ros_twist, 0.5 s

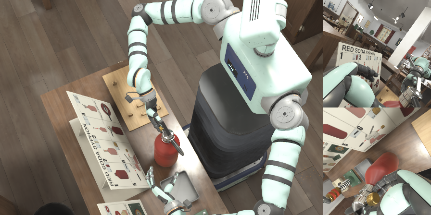R 393 14 258, -13 99 0, 3 0 -100, 32, tips 12 17 104, 18 61 105, 3 62 105. L 462 167 258, -59 -79 -17, -80 60 0, 78, tips 12 6 104, 18 -85 105, 3 -84 106. Base. Camera 661 491 1677, -19 -35 -91, -90 44 2

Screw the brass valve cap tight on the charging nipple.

right_twist: {linear: {x: 0.000, y: 0.002, z: 0.003}, angular: {x: 0.04, y: -0.26, z: 0.00}}
right_gripper: {position: 0.018}
right_thumb: {thumb_x: 0.000, thumb_y: 0.012, thumb_z: 0.000}
right_index: {index_x: 0.000, index_y: -0.013, index_z: 0.000}
right_middle: {middle_x: 0.000, middle_y: -0.011, middle_z: 0.000}
left_twist: {linear: {x: 0.000, y: 0.000, z: 0.000}, angular: {x: 0.00, y: 0.00, z: 0.00}}
left_gripper: {position: 0.078}
left_thumb: {thumb_x: 0.000, thumb_y: 0.000, thumb_z: 0.000}
left_index: {index_x: 0.000, index_y: 0.000, index_z: 0.000}
left_middle: {middle_x: 0.000, middle_y: 0.000, middle_z: 0.000}
cmd_vel: {linear: {x: 0.000, y: 0.000}, angular: {z: 0.000}}
